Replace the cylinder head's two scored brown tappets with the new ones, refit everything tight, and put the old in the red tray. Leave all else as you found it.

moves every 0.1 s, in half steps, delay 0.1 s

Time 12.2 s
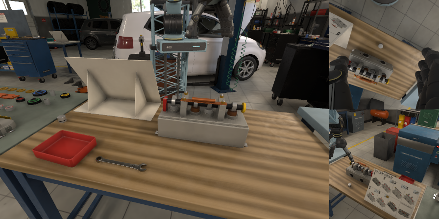C528 R547508443499600501598500519152t500408676i530590678m500590678r470590678e515383540

hold
B505500500
B517500500
B532500500
B546500500
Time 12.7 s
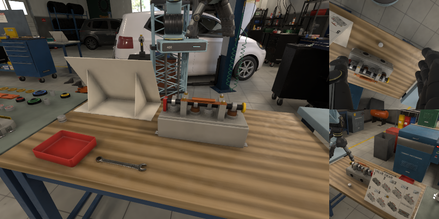C528 R547507440500600500598500519152t500408676i530590678m500590678r470590678e515382537

B555500500
B558500500
B555500500
B546500500
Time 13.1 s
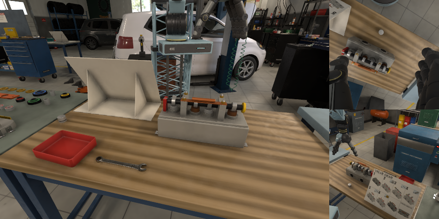C528 R552508417499600501598500519152t500408676i530590678m500590678r470590678e519382517

B533500500
B516500500
hold
hold
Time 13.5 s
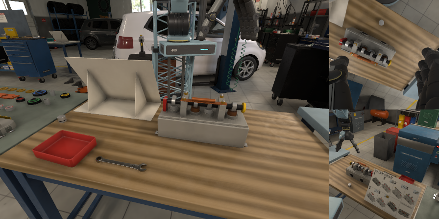C528 R554508406499600501598500519152t500408676i530590678m500590678r470590678e522383503

hold
hold
Ri500502499r500502499
Ri500510495r500510495
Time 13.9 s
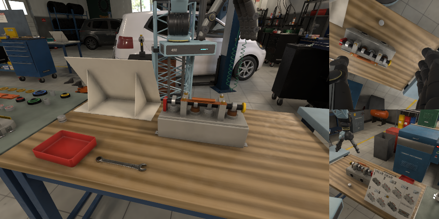C528 R554508407499600501598500519152t500408676i530590678m500590678r470590678e522383503

Ri500520490r500520490
Ri500523487r500523487
Ri500524484r500524484
hold
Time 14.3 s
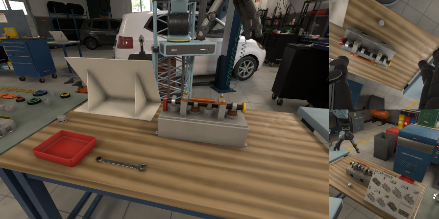C528 R554508407499600501598500519152t500407676i530612667m500590678r470612667e522383503

Ri500509492r500509492
Ri500503497r500503497
Ri500502498r500502498
R500500500500504500500t500503500i500503497m500497500r500503497
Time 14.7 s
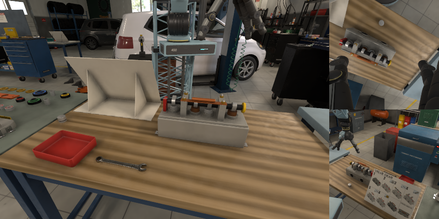C528 R554508407499600501598500519152t500407676i530622660m500590678r470622660e522383503

R497502500500510500500t500507500m500494500
R493508498500520500500t500509500m500491500
R489514496500532500500t500510500m500490500
R488518495500544500500t500510499m500490499
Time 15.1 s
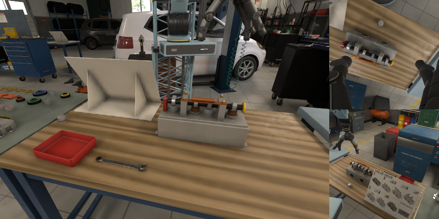C528 R553509407499600501600501509143t500416676i530621661m500582679r470621661e522383503

R485520495500552500500t500508499m500490499
R482522494500558500500t500507500m500490500
R481524493502558499500t500506500m500490500
R481524493502558499500t500507500m500489500
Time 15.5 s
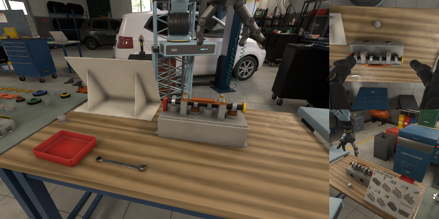C528 R550512405499600501597501476122t500425676i530621661m500570678r470621661e523383501

R481524493500558500500t500507500m500489500
R482522494500558500500t500508500m500489500
R483522496500558500500t500508499m500489500
R482524494500558500500t500509499m500489498
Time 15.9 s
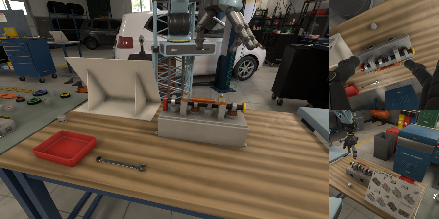C528 R546518404500600501575501434098t500433676i530621661m500555678r470621661e524385498

R481524493500558500500t500509500m500488493
R481524493500558500500t500509500m500489488
R482522494500558500500t500509500m500490485
R482522494500558500500t500509500m500490489
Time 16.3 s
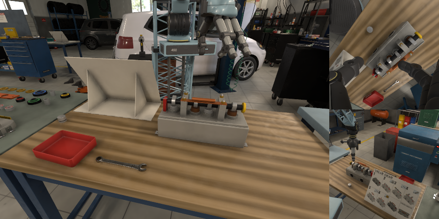C528 R542523403501600501542501409073t500443676i530621661m500539668r470621661e525386495

R484522493500558500500t500510495m500490494
R481524493500558500500t500511490m500490498
R481524493500558500500t500511486m500490500
R481522493498558501500t500510486m500495500
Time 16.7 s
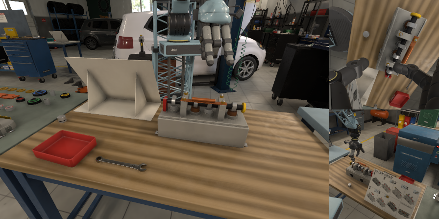C528 R538528401501600501501501400047t500457669i530621661m500527660r470621661e527387492

R482522494498558501500t500510491m500495500
R483524496500558500500t500508496m500496500
R482524494499558498500t500507499m500496500
R481524493500558500500t500506501
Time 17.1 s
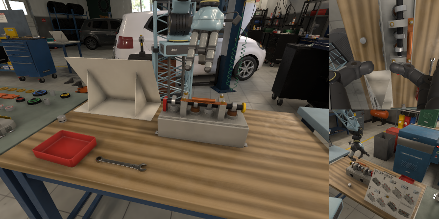C528 R535533400501600500459501409029t500468657i530621661m500521660r470621661e529389489

R482522494500558500500t500506501
R482524494500558500500t500505500
R482524494500558500500t500505500
R481524493500558500500t500501500
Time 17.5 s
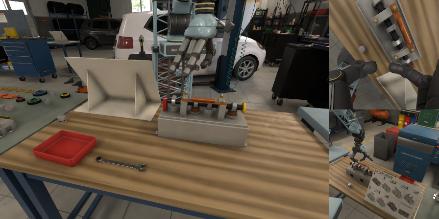C528 R531538399501600500426501433021t500475658i530621661m500519660r470621661e532391486

R482522492500558500500t500501499i500503497m500496499r500503497
R481524493500560500500t500501500i500504496m500500501r500504496
R482522494500558500500t500501500m500499500
R482524494500558500500t500503500i500503497m500502500r500503497
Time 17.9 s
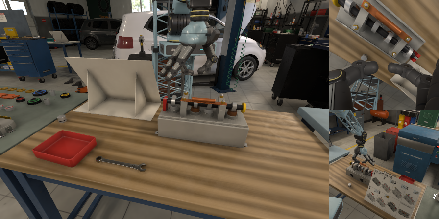C528 R527542397501600500405501470018t500476658i530620661m500518660r470620661e535394482

R482524494498558501500
R482524494498558501500t500502500i500503497r500503497
R482522494500558500500i500506495r500503497
R484522493500556500500r500503497
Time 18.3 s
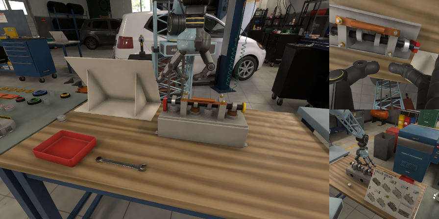C528 R523547396500600499401500512017t500479658i530618663m500519660r470618663e539396479

R484520493500552500500i500505496r500503497
R486516496500542500500i500503497
R490512498500528500500r500505496
R493506498498516501500r500506495
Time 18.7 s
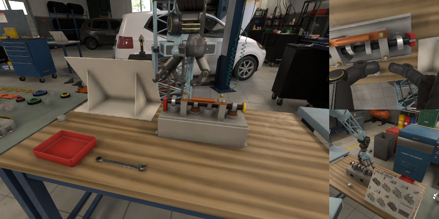C528 R520551395500600499410501545017t500479658i530624658m500519660r470615665e543400475

hold
R500500500500502500500r500505496
Rr500505496
Rr500505496
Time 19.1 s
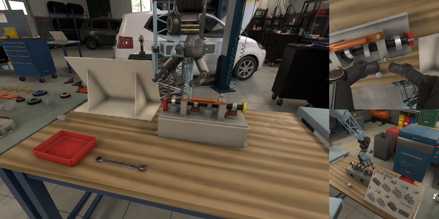C528 R520551395500600499413501549017t500479658i530625657m500519660r470620661e543400474

R501504502500492500500r500503497
R500510503500478500500t500502499i500498501m500497499r500501499
R500516503500464500500t500501500i500500501m500499500r500502498
R500518503500458500500t500501499m500498499r500501499
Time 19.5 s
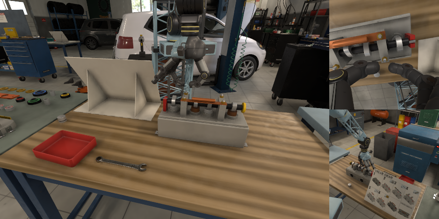C528 R520552395500600499410500543016t500479658i530624657m500519660r470624658e543400474

R500518503500466500500t500504498i500497503m500494497r500496503
R500520503500482500500t500499500i500501500m500500501r500500499
R501522502t500502499i500498502m500497499r500499501
R500522500t500500501i500502498m500502502r500503498
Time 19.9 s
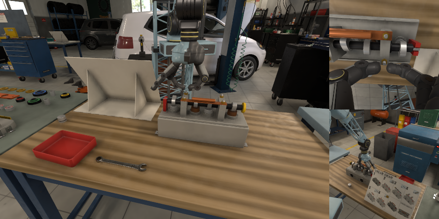C528 R520557395500600499402500521011t500481657i530624658m500515659r470622659e540402472

R497518500t500500501i500501499
R498510501
hold
hold
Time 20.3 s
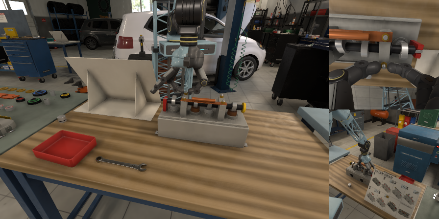C528 R520560395500600499402500521012t500481658i530624657m500516660r470625657e539403469

hold
Rt500503500m500497500
R500500500500498500500t500502499m500498499
Rt500506497i500495504m500491495r500497502
R500500500500498500500t500502500i500501500m500498500r500500499
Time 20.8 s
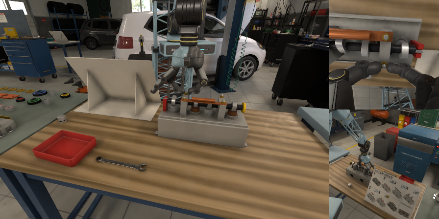C528 R520560395500600499402501521009t500482658i530624657m500515660r470625657e539403470

R500500500500494500500t500501500i500500501m500496499r500500499
R502500499500486500500t500501499i500497503m500496498r500497503
R502500499500456500500t500503498i500493506m500494497r500497503
R502500499500428500500t500504498i500494505m500493497r500494505
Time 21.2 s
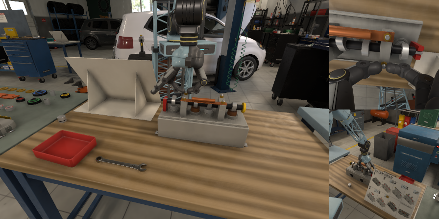C528 R520560395500600499401500513006t500484657i530621660m500513659r470622659e539403470

R500500500498412501500i500497502m500492497r500492506
R500500500498408501500i500499501m500491496r500492506
R500500500500408500500t500505498i500499500r500492506
R500500500500408500500i500499500m500490495r500492505
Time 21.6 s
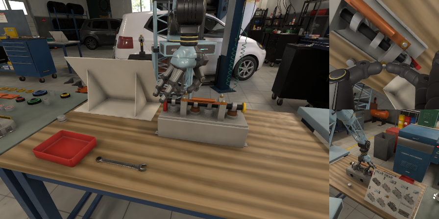C528 R520560395500600499412500452006t500484657i530613667m500513660r470614666e531402470

R500500500500410500500t500506497i500498501m500489494r500492505
R500500500500416500500i500499500m500490495r500492505
R500500500500446500500t500505498r500492505e466500500
R500500500500478500500i500503498m500491495r500492504
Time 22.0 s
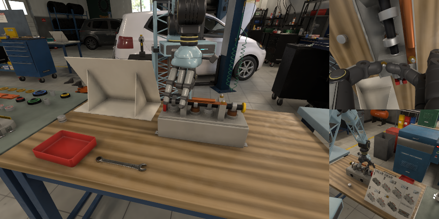C528 R520560395500600500456500410006t500484657i530604673m500513660r470604672e523402470

hold
Rt500504498m500492496r500496502
Rt500503499i500503498m500494497r500498501
R500500500t500501499i500501500m500498499r500501500
R500500500500502500500t500499500i500499500m500501500r500502499
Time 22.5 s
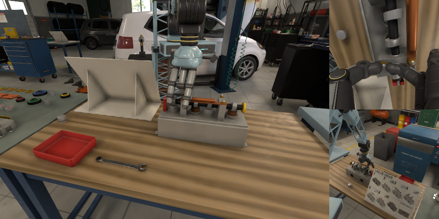C528 R520560395500600500459500409006t500484657i530604673m500513660r470597676e521402470

R500498500500508500500
R500498500500518500500t500499500i500498501m500502500
R500500500500548500500t500498500i500497502m500502500
R500502500500576500500t500498500i500508495m500503500r500512493
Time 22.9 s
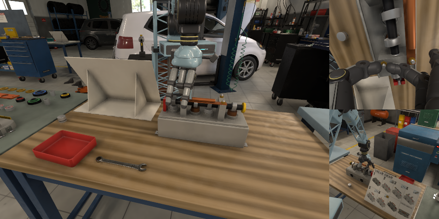C528 R520560395500600500454500411007t500483657i530603673m500514660r470598675e521401470

R501500502500592500500t500498500i500516490r500516490
R500500500500594500500i500517488r500518488
R500500500500594500500i500513489r500514490
R500500500500594500500i500508493r500510492
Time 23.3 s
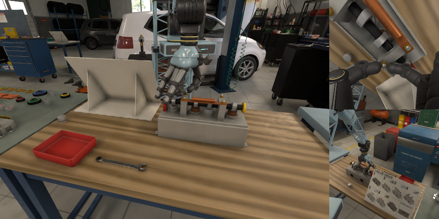C528 R520560395500600500412500453012t500481657i530616665m500517660r470613666e530402470

R500500500500594500500i500505496r500506495
R500500500500594500500i500508493r500504497
R500502500500594500500i500505496
R500502500500594500500i500503497
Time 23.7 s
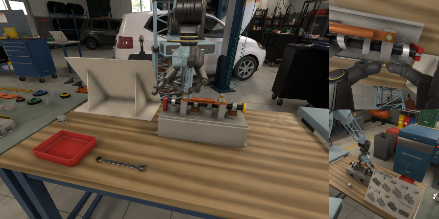C528 R520560395500600500402500519012t500481657i530622660m500517660r470624658e539403470

R501502502500594500500
R500500500500586500500
R500500500500556500500
hold
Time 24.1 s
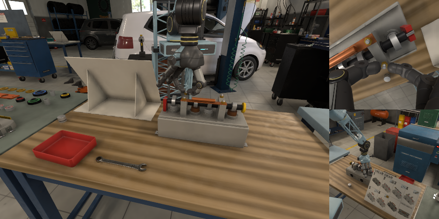C528 R520560395500600499434501575013t500481657i530624657m500517660r470625657e549405469

hold
hold
Rt500501500m500498500
R500500500m500499500
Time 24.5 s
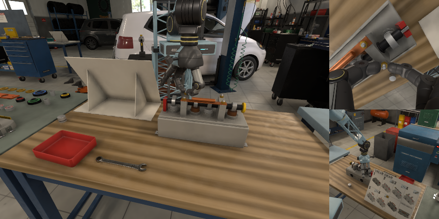C528 R520560395500600499442500581013t500481657i530625657m500517660r470625657e550406469

R500500500500498500500t500503499i500498502m500495498r500499501
Rt500501501i500500501m500499500r500500499
R500500500500494500500
R500500500500484500500t500501499i500499501m500496498r500499500
R500500500500454500500i500497502m500496498r500500499
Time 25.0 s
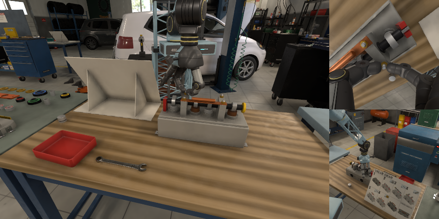C528 R520560395500600499440500580009t500483658i530624657m500515660r470621660e550406469

R500500500500426500500t500502498i500497502m500495498r500501499
R499500498500408500500t500502499i500497502r500502498
R500500497500404500500i500494505m500495498r500502498
R502500499498404501500t500503499i500494505m500494497r500501499
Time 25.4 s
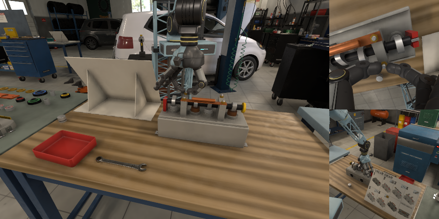C528 R520560395500600500411500545007t500484657i530620660m500514659r470617664e543404469

R500500500498406501500t500503499i500493505m500493497r500501499
R501500502500406500500t500504499i500494504m500492497e449492502
R500500500500406500500i500494504r500501499
R500500500500406500500t500505498i500494504m500490496r500501499
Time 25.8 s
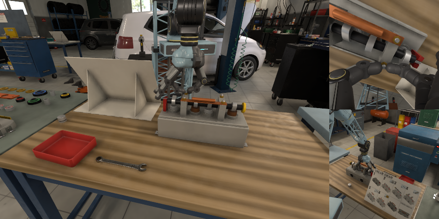C528 R520560395500600499402500479006t500484657i530612666m500514659r470613667e534402470

R501500502500406500500t500506497i500493504m500490495r500501500
R501500502500406500500i500493504m500489494r500501500
R500500500500412500500i500492504m500489495r500499500
R500500500500444500500t500505497i500492504m500490495r500497502
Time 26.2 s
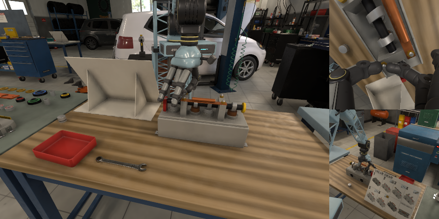C528 R520560395500600500438500422006t500484657i530605671m500513660r470612668e525402470

R500500500500478500500i500493503m500491496
Rt500504498m500492496r500501499
Ri500497502m500493497
Rt500503499i500499501m500495498r500502499
